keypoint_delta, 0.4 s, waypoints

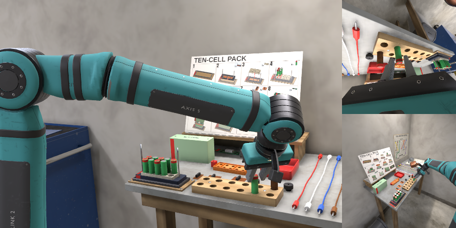R 198 340 862, -11 79 60, -98 0 -19, 26. Base. Camera 412, -1 19 98, 100 7 0

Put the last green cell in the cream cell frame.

R500504500 B500500500
